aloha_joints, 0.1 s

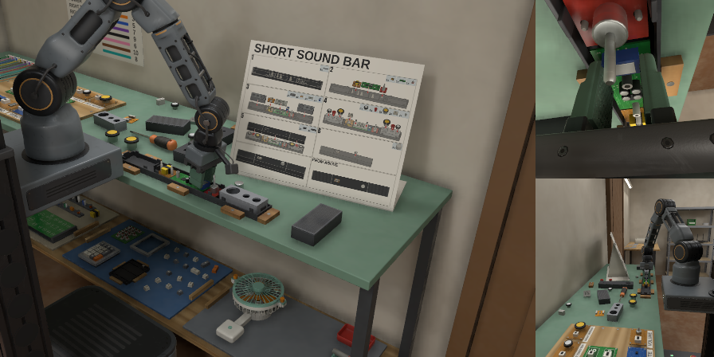R joints 56 35 118 11 37 24, 280 -284 35, -1 21 -98, -100 -2 0, 27. Torso joints 483. Base. Camera -631 -1153 695, 72 52 -46, 60 -80 4
[0.971, 0.609, 2.068, 0.186, 0.653, 0.420, 0.28, 0.483, 0.000, 0.000, 0.000]

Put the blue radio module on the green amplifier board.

[0.991, 0.643, 2.023, 0.219, 0.721, 0.376, 0.00, 0.483, 0.000, 0.000, 0.000]
